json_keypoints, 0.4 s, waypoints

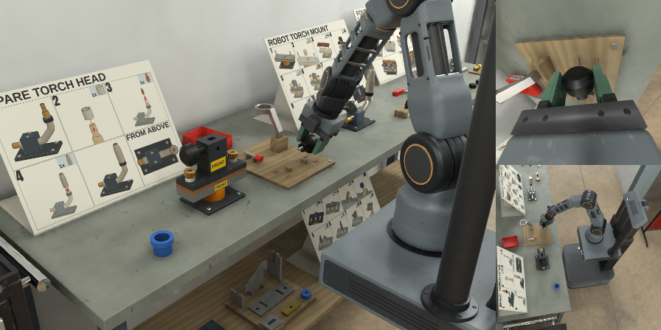R 459 -139 63, 36 0 -93, -93 -1 -36, 46. Base. Camera -273 878 616, 61 -65 -45, -73 -69 1
{"arm": {"points": [415.4, -138.7, 174.5, 489.7, -138.8, 74.6, 428.2, -139.4, 50.7]}, "base": [0.0, 0.0, 0.000]}

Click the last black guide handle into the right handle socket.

{"arm": {"points": [433.4, -63.9, 261.5, 503.0, -64.1, 159.8, 450.8, -64.6, 139.5]}}
